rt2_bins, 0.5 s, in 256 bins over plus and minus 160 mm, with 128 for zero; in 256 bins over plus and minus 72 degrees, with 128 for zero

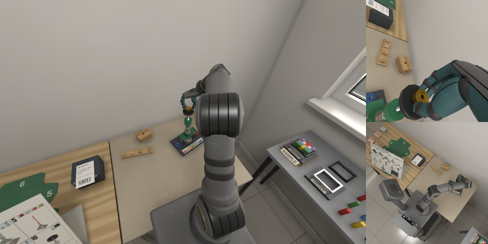R 487 -110 266, 0 4 -100, 67 74 3, 17, tips 11 23 104, 18 53 106, 3 52 105. Base. Camera 12 126 749, 62 -27 -74, -40 -92 0

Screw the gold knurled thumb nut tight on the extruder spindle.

0 128 128 127 127 128 46 249 129 134 126 127 124 127 128 126 128 128 128 128
